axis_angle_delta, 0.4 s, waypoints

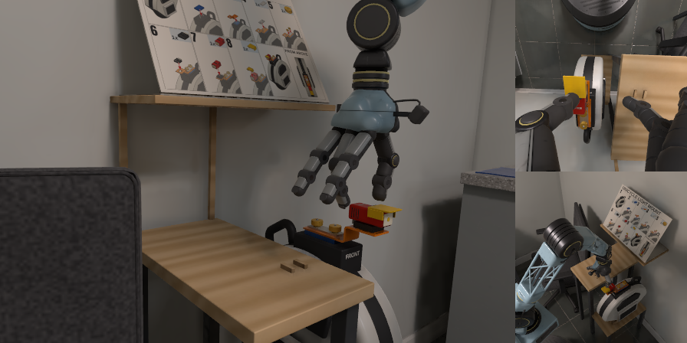R 570 -93 926, 0 -1 -100, 25 97 -1, 75, tips 0 -50 176, 30 124 157, 0 48 178, -30 125 157. Base. Camera 307 559 1059, 60 -79 -15, -79 -61 3

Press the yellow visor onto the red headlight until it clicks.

position: -0.1 -0.1 -1.2; gripper: 7.4; thumb: 0.0 0.0 0.0; index: 0.0 0.0 0.0; middle: 0.0 0.0 0.0; ring: 0.0 0.0 0.0
base: 0.0 0.0 0.0
